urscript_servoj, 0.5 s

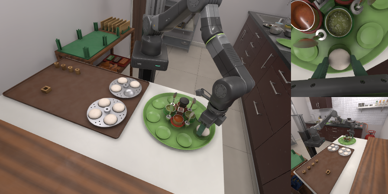R joints -27 66 50 0 64 -16, 696 244 40, 0 0 -100, -67 74 -1, 53. Torso joints 423. Base. Camera 1092 -43 552, -74 4 -67, -4 99 10
servoj([-0.4630, 1.1512, 0.8660, -0.0048, 1.1203, -0.2717])
rq_move(132)
set_torso([0.423])
set_base([0.000, 0.000, 0.0000])

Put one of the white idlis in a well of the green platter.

servoj([-0.4654, 1.1716, 0.8658, -0.0060, 1.1050, -0.2730])
rq_move(102)
set_base([0.000, 0.000, 0.0002])
